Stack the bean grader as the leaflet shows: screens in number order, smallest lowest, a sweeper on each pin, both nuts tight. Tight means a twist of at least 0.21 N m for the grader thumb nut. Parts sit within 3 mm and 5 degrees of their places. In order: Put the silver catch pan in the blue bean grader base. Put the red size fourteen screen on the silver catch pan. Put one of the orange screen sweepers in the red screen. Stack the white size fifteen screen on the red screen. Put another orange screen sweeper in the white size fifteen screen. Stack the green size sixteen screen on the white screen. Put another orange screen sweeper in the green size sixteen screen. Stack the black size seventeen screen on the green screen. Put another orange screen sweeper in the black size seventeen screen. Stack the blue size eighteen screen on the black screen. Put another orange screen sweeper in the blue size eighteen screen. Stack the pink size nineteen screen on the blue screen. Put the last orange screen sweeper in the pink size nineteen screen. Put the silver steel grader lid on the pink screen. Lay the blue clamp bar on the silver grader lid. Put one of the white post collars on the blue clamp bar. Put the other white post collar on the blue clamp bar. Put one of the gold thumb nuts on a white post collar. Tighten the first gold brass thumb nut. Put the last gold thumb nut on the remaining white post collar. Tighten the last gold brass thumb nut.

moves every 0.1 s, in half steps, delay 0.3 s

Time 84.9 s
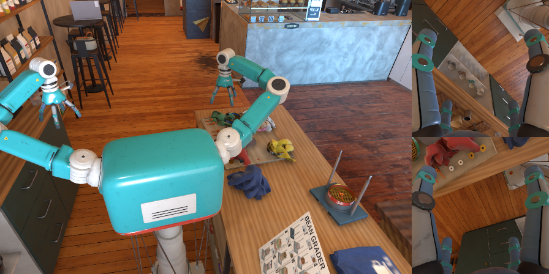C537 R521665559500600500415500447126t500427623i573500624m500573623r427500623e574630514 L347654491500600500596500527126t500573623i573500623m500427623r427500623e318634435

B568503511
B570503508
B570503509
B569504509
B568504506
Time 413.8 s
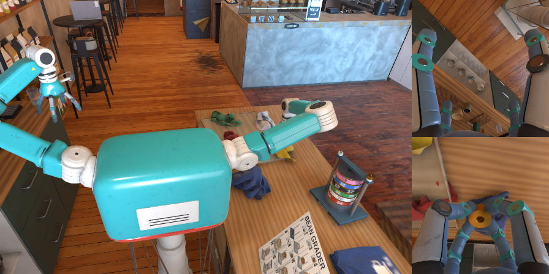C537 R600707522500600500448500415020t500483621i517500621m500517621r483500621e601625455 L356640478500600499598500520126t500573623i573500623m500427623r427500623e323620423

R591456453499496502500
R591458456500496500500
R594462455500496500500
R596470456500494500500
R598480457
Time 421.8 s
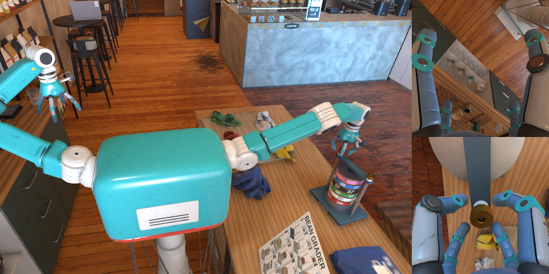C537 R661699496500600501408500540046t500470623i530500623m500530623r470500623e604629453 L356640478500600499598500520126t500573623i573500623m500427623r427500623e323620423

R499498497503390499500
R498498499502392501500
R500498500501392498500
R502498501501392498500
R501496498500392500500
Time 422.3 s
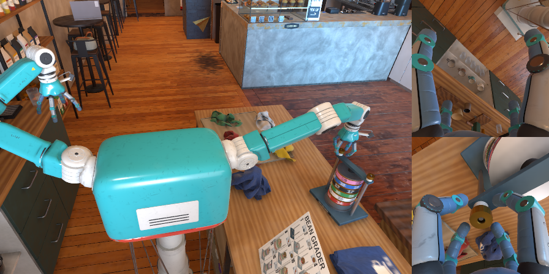C537 R660699495500600500419500442046t500470623i530500623m500530623r470500623e604629453 L356640478500600499598500520126t500573623i573500623m500427623r427500623e323620423

R501498498502390501500
R501498498503390499500
R500498500501392498500
R498498499500392500500
R498498499500392500500
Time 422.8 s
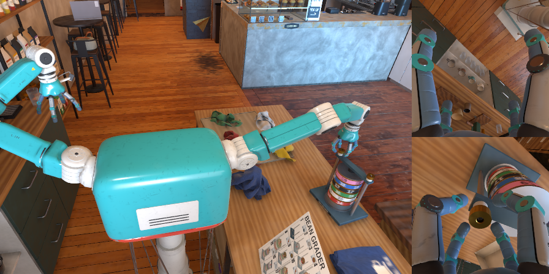C537 R661699496500600500509500400046t500470623i530500623m500530623r470500623e604629453 L356640478500600499598500520126t500573623i573500623m500427623r427500623e323620423

R501498498503392499500
R501498498503392499500
R501496498500390500500
R500496500500390500500
R500498500500400500500
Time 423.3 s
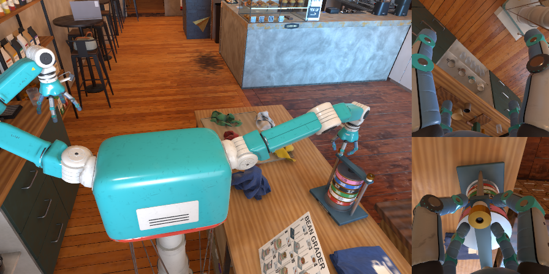C537 R660699496500600501590500456046t500470623i530500623m500530623r470500623e604629453 L356640478500600499598500520126t500573623i573500623m500427623r427500623e323620423

R498498499500438500500
R498496499500478500500
hold
R500496500
hold
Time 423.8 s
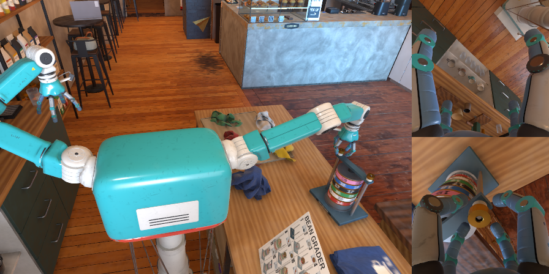C537 R660699496500600500591500542046t500470623i530500623m500530623r470500623e604629453 L356640478500600499598500520126t500573623i573500623m500427623r427500623e323620423

hold
Rt500504500i496500500m500496500r504500500
Rt500511500i488500500m500488500r512500500
Rt500511500r512500500
Rt500506500i494500500m500494500r507500500
Rt500509496i487500494m500487494r513500494
Rt500518490i475500485m500475485r526500484
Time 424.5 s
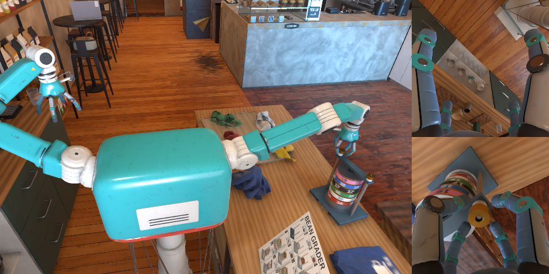C537 R660698496500600500590500543038t500475623i526500623m500526623r474500623e604629453 L356640478500600499598500520126t500573623i573500623m500427623r427500623e323620423

Rt500519489i474500483m500473483r528500482
R500498500t500521487i472500481m500471481r531500479
R500500500500508500500m500472481
R500500500500546500500r530500480
R500500500500586500500
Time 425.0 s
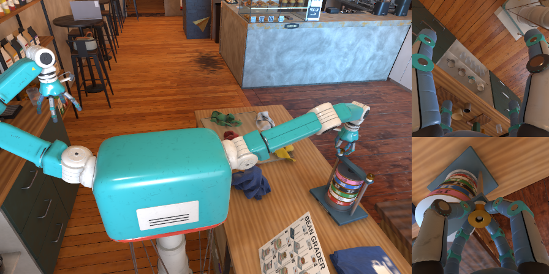C537 R660698496500600500590500543021t500482622i516500621m500517621r482500622e604629453 L356640478500600499598500520126t500573623i573500623m500427623r427500623e323620423

R500500500500604500500
R500500500500608500500
R500498500500608500500t500523485i469500477m500469477r533500475
R500498500499610502500t500526483i466500473m500465473r536500471
R498498499499610502500t500528480i463500469m500463469r539500467
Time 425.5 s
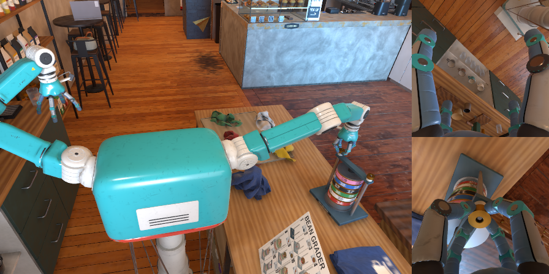C537 R660699496500600500600500490021t500483621i516500621m500517621r482500622e604629453 L356640478500600499598500520126t500573623i573500623m500427623r427500623e323620423

R498498499500608500500
R497498501500608500500t500525483i466500473m500465473r536500472
R499498502499608502500t500527480i463500469m500463468r538500467
R499498502499608502500
R499498502500608500500
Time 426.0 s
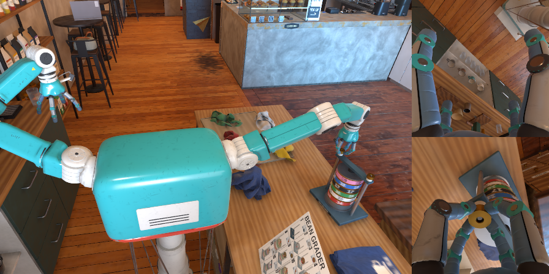C537 R660699495500600500543500410020t500483621i516500621m500517621r482500622e604629453 L356640478500600499598500520126t500573623i573500623m500427623r427500623e323620423

R499498502500608500500
R499498502499610502500
R499498502499610502500
R499498502500608500500
R499498502498608499500
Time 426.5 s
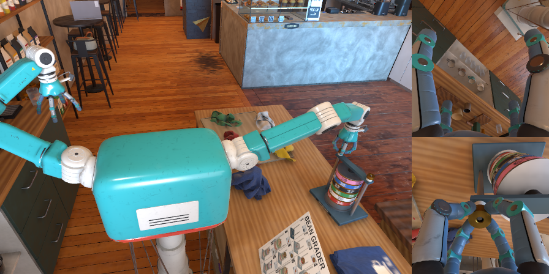C537 R660699495500600500444501417020t500483621i516500621m500517621r482500622e603629453 L356640478500600499598500520126t500573623i573500623m500427623r427500623e323620423

R499498502499608502500
R501498503499610502500
R501498503500610500500
R501498503500608500500
R501498503500608500500
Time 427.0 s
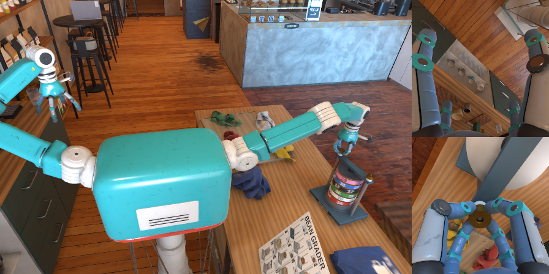C537 R660699495500600500400500505020t500483621i516500621m500517621r483500622e603628454 L356640478500600499598500520126t500573623i573500623m500427623r427500623e323620423

R501498503499610502500
R502496501499610502500
R502496501500608500500
R502496501500608500500
R502496501500608500500
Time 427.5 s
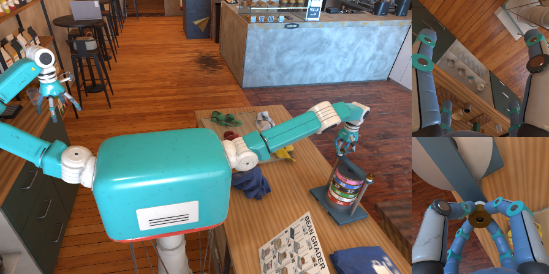C537 R660699495500600500454500589020t500483621i516500621m500517621r483500621e603628454 L356640478500600499598500520126t500573623i573500623m500427623r427500623e323620423

R502496501499602502500
R502496501500564500500
R502496501500522500500
hold
hold
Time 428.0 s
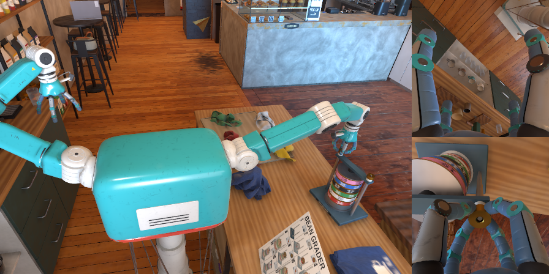C537 R660699496500600500550500586020t500483621i516500621m500517621r482500621e603628454 L356640478500600499598500520126t500573623i573500623m500427623r427500623e323620423

Rt500522487i470500479m500470479r532500478
Rt500508496i488500494m500488494r512500494
Rt500499500i501500500m500501500r499500500
Rt500498500i502500500m500502500r498500500
R501498498t500498500i503500500m500503500r498500500
Rt500497500i503500500m500503500r497500500
Rt500491501i509500501m500509501r492500501
Ri509500501
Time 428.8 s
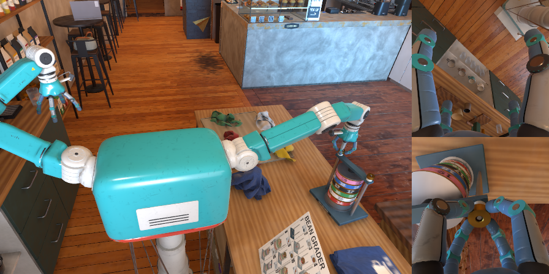C537 R660699496500600501559500581025t500480622i519500622m500519622r480500622e603629454 L356640478500600499598500520126t500573623i573500623m500427623r427500623e323620423

Rm500507501r494500501
hold
R500498500500492500500i502500500r498500500
R500498500500454500500m500502500
R500498500501414498500
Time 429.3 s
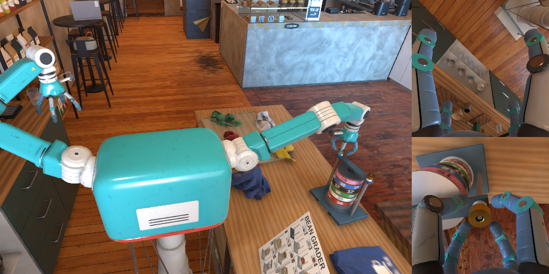C537 R660699496500600501558499581043t500471623i528500623m500528623r472500623e603628454 L356640478500600499598500520126t500573623i573500623m500427623r427500623e323620423

R501498498501396498500
R499496497500392500500
R498498499500392500500
R500498500503392499500
R500498500503392499500
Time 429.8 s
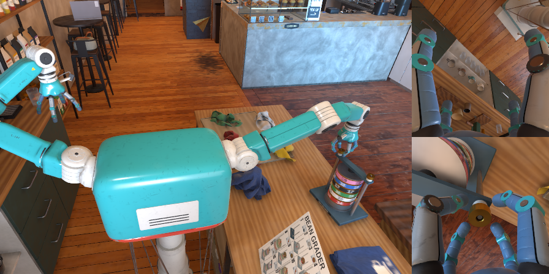C537 R660699496500600500498500600046t500471623i529500623m500530623r471500623e603628454 L356640478500600499598500520126t500573623i573500623m500427623r427500623e323620423

R501498498500390500500
R501498498500390500500
R500498500503392499500
R500498500501392498500
R501498498501392498500
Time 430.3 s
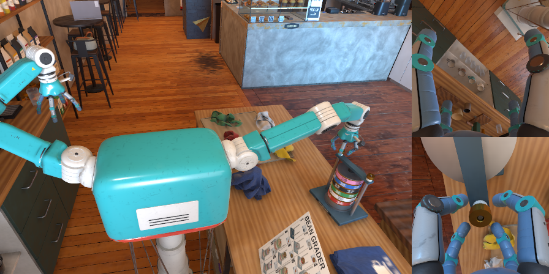C537 R660699496500600500413500549046t500471623i529500623m500530623r471500623e603629454 L356640478500600499598500520126t500573623i573500623m500427623r427500623e323620423

R501498498500392500500
R500498500500392500500
R500498500503392499500
R501498498503390499500
R499496497501390498500
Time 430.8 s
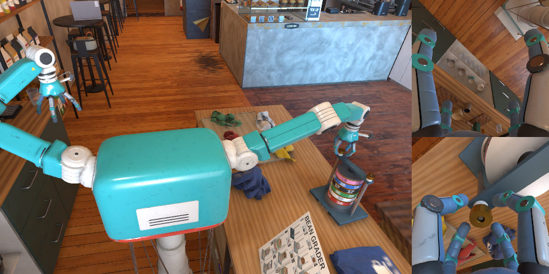C537 R660699496500600500413500451046t500471623i529500623m500530623r471500623e604629454 L356640478500600499598500520126t500573623i573500623m500427623r427500623e323620423

R498498499500392500500
R500498500500392500500
R500498500502392501500
R501498498503392499500
R501498498503392499500
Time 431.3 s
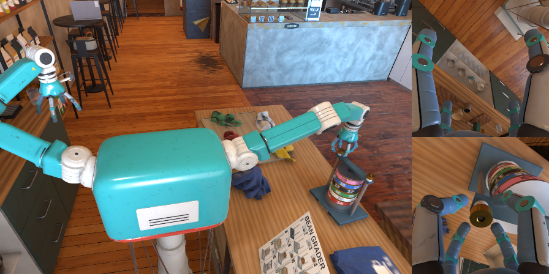C537 R660699496500600500498500400046t500471623i529500623m500530623r471500623e603628454 L356640478500600499598500520126t500573623i573500623m500427623r427500623e323620423

R500496500500392500500
R500498500500392500500
R500498500501390498500
R501498498501390498500
R501496498500392500500
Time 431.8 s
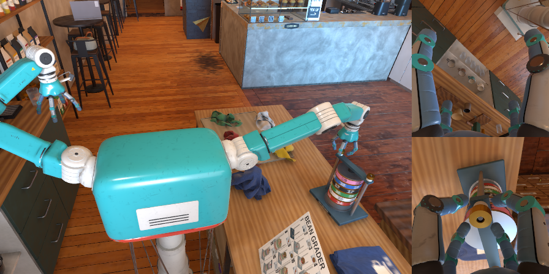C537 R660699496500600500584500446046t500471623i529500623m500530623r471500623e604629453 L356640478500600499598500520126t500573623i573500623m500427623r427500623e323620423

R501498498502400501500
R500498500502436501500
hold
hold
R500496500500500500500
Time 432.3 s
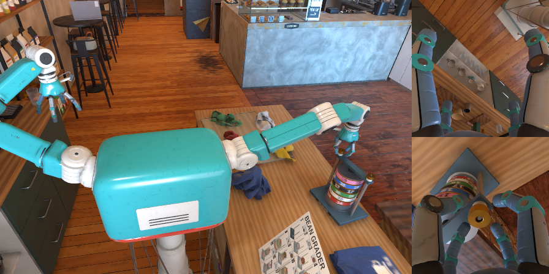C537 R660699496500600501592500539046t500471623i529500623m500530623r471500623e604629453 L356640478500600499598500520126t500573623i573500623m500427623r427500623e323620423

hold
hold
Rt500504500i497500500m500497500r504500500
Rt500512500i489500500m500489500r512500500
Rr512500500
Rt500505500i489500500m500489500r508500500
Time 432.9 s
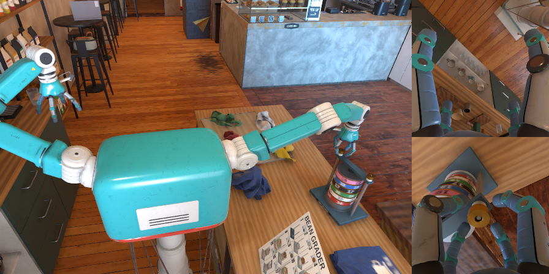C537 R660698496500600500590500543046t500471623i529500623m500530623r471500623e604629453 L356640478500600499598500520126t500573623i573500623m500427623r427500623e323620423

Ri495500500m500495500r501500500
Rt500501500i498500500r503500499
Rt500513494i485500492m500485492r519500491
Rt500521488i474500483m500474483r530500481
Rt500522487i473500481m500472481r532500479
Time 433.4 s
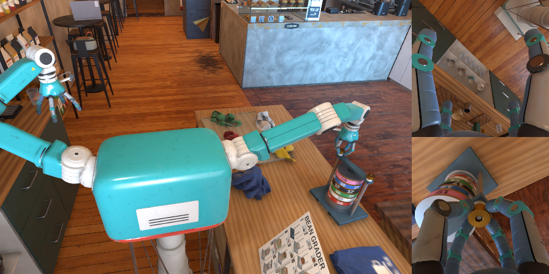C537 R660698496500600500590500543025t500480623i518500623m500519623r479500624e604629453 L356640478500600499598500520126t500573623i573500623m500427623r427500623e323620423

R500500500t500520488i474500483m500474483r530500480
R500500500500508500500t500521488i474500483m500474483r531500480
R500500500500546500500i473500482m500473482r531500479
R500500500500586500500r532500479
R500500500500604500500t500523486i471500480m500471480r533500477
R500500500499608502500t500525484i468500476m500467476r536500473
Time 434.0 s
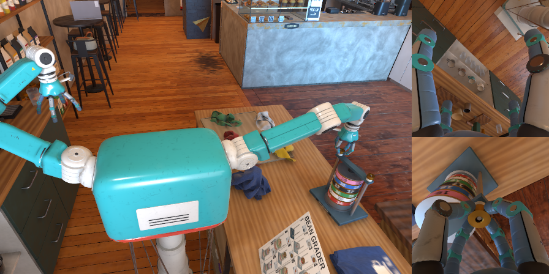C537 R660699496500600500591500541021t500483622i516500622m500517622r481500623e604629453 L356640478500600499598500520126t500573623i573500623m500427623r427500623e323620423

R500500500499610502500t500527481i465500472m500465472r539500469
R497500501499608502500t500528480i464500470m500463470r540500467
R497500501500608500500m500464470
R497500501500610500500
R497500501499610502500
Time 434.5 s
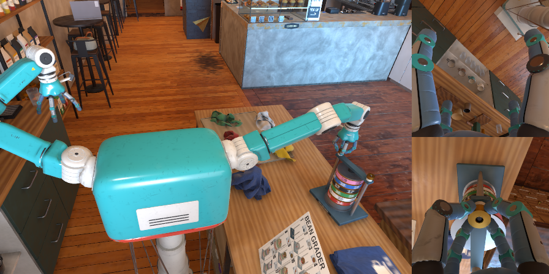C537 R661699496500600500587500450020t500483622i515500621m500517622r482500623e604629454 L356640478500600499598500520126t500573623i573500623m500427623r427500623e323620423

R496500503499608502500t500528480i464500469m500463469r540500466
R496500503499608502500
R496498503499608502500
R498500504499608502500
R498500504500608500500
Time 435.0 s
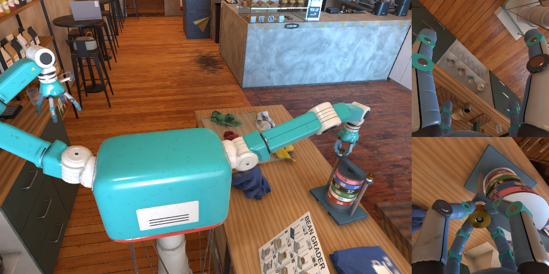C537 R661699495501600500502500400020t500483622i516500621m500517622r482500623e603629454 L356640478500600499598500520126t500573623i573500623m500427623r427500623e323620423

R498498504500610500500
R498498504499610502500
R498498504499610502500
R500498504500608500500
R500498504500608500500
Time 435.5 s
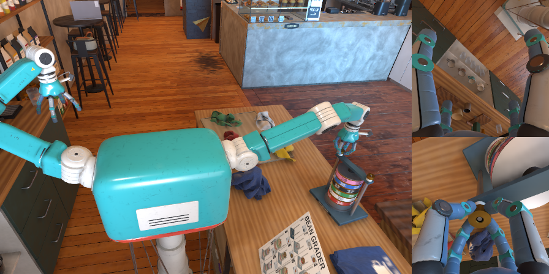C537 R660699495501600500415501447020t500483622i516500621m500517622r482500623e603629454 L356640478500600499598500520126t500573623i573500623m500427623r427500623e323620423

R500498504500610500500
R500498504499610502500
R500498504499608502500
R500498504500608500500
R501498503500608500500
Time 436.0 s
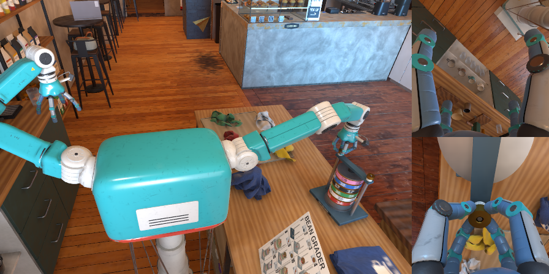C537 R660699495501600500411500546020t500483622i516500621m500517622r482500623e603628454 L356640478500600499598500520126t500573623i573500623m500427623r427500623e323620423

R503498504500610500500
R503498504500610500500
R501498503500608500500
R502498501500602500500
R502498501500564500500
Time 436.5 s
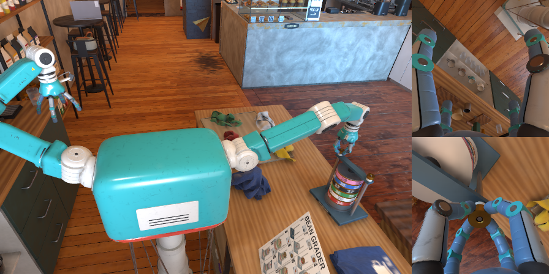C537 R660699495500600500494500600020t500483622i516500621m500517622r482500623e603628454 L356640478500600499598500520126t500573623i573500623m500427623r427500623e323620423

hold
R502498501502502501500t500526482i467500474m500466473r538500470
Rt500528479i464500469m500463468r540500465
hold
R502498501500500500500t500523486i470500479m500469478r533500476
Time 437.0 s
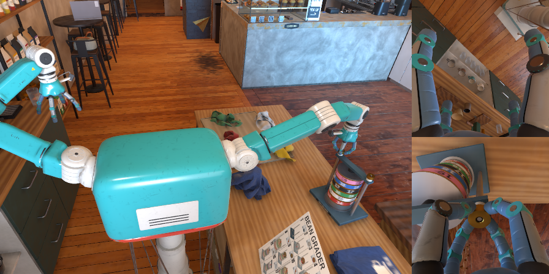C537 R660699496501600500559500581020t500483622i516500621m500517622r482500623e603628454 L356640478500600499598500520126t500573623i573500623m500427623r427500623e323620423

Rt500508496i489500494m500488494r513500494
Rt500499500i501500500m500501500r499500500
Rt500498500i502500500m500502500r498500500
Rt500498500i503500500m500503500r498500500
Rt500497500i503500500m500504500r497500500
Rt500491500i511500501m500509501r490500500
Rt500490500i510500501m500509501r492500500
Rt500494500
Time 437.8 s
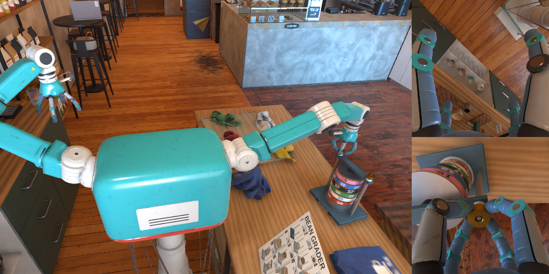C537 R660699496500600500559500581027t500479623i519500622m500519622r479500623e603628454 L356640478500600499598500520126t500573623i573500623m500427623r427500623e323620423

Rm500504500
R501498498500492500500m500502500
R500498500500454500500
R498498499500414500500
R499498497500396500500
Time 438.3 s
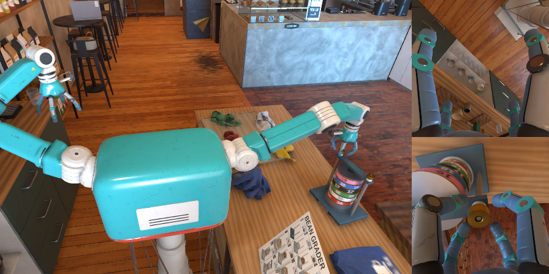C537 R660699496500600500558499581045t500470623i529500623m500529623r471500623e603629454 L356640478500600499598500520126t500573623i573500623m500427623r427500623e323620423

R501496498503392499500
R501498498503392499500
R500498500501390498500
R500498500500392500500
R501498498500392500500
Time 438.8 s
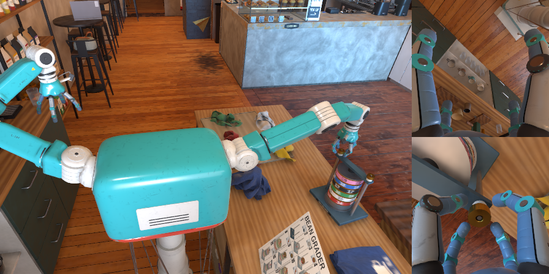C537 R660699496500600501478499598046t500470623i529500623m500529623r471500623e603629454 L356640478500600499598500520126t500573623i573500623m500427623r427500623e323620423

R500498500501392498500
R500498500501392498500
R499498497502392501500
R499498497502392501500
R500498500501390498500
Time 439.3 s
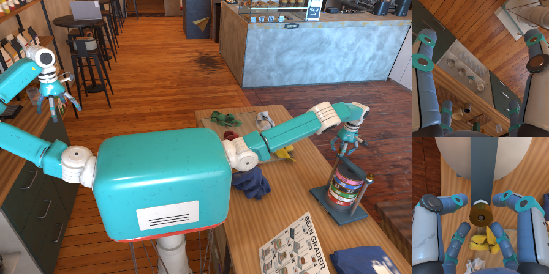C537 R660699496501600500405501531046t500470623i529500623m500529623r471500623e603629454 L356640478500600499598500520126t500573623i573500623m500427623r427500623e323620423

R500496500501390498500
R501496498500392500500
R501498498500392500500
R500500500503392499500
R500498500503392499500
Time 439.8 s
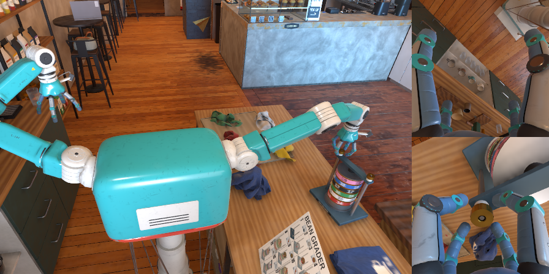C537 R660699496500600500425500434046t500470623i529500623m500529623r471500623e603629454 L356640478500600499598500520126t500573623i573500623m500427623r427500623e323620423

R501496498501392498500
R501498498500392500500
R500498500500392500500
R500498500502392501500
R501498498502392501500
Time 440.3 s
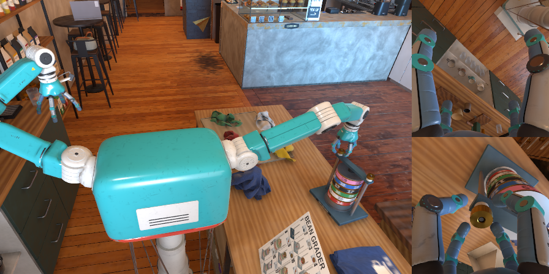C537 R660699496501600500518500402046t500470623i529500623m500529623r471500623e603629454 L356640478500600499598500520126t500573623i573500623m500427623r427500623e323620423

R499498497503390499500
R500498500501390498500
R500496500501392498500
R500498500500392500500
R501498498500400500500
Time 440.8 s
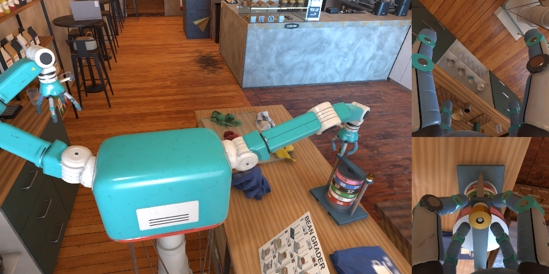C537 R660699496500600501594500465046t500470623i529500623m500529623r471500623e604629454 L356640478500600499598500520126t500573623i573500623m500427623r427500623e323620423

R500498500500438500500
R500496500500478500500
R498496499
hold
hold
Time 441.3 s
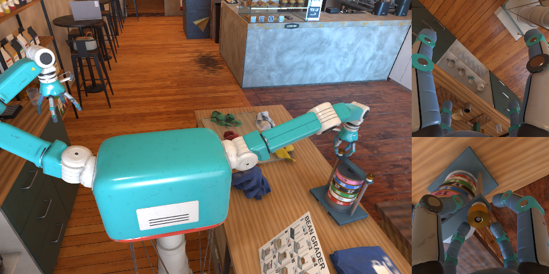C537 R660699496500600500591500542046t500470623i529500623m500529623r471500623e604629454 L356640478500600499598500520126t500573623i573500623m500427623r427500623e323620423

hold
Rt500507500i492500500m500492500r508500500
Rt500511500i488500500m500489500r512500500
Rt500511500i488500500m500488500r512500500
Rt500511501i489500500m500489500r511500500
Rt500505497i490500495m500491495r511500494
Rt500514490i478500485m500477485r526500483
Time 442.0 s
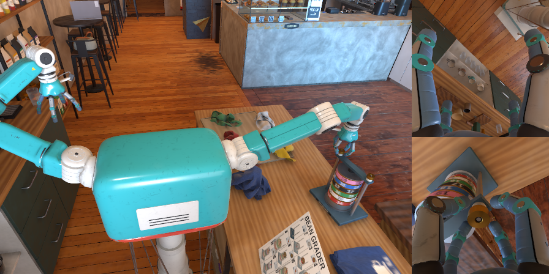C537 R660699496500600500591500542035t500476623i524500623m500524623r476500623e604629454 L356640478500600499598500520126t500573623i573500623m500427623r427500623e323620423

Rt500522483i469500474m500467473r535500472
Rt500520487i472500479m500470478r533500476
Rt500522485i470500476m500468475r535500473
R500498500t500521486i471500478m500469477r534500474
R500498500502522501500t500518489i475500483m500473482r530500480
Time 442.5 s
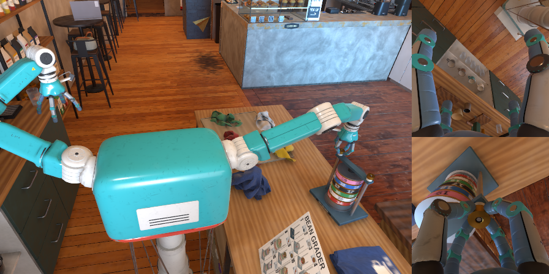C537 R660699496500600500591500542021t500483621i515500621m500517621r481500622e604629454 L356640478500600499598500520126t500573623i573500623m500427623r427500623e323620423

R500498500500564500500t500520487i472500479m500470478r533500476
R500498500500594500500i472500480m500471479r533500477
R500498500500602500500t500518490i475500483m500473482r530500480
R499498502499602502500t500519488i473500481m500471480r532500478
R497498501499604502500
R497498501500604500500t500522485i470500476m500468475r535500473
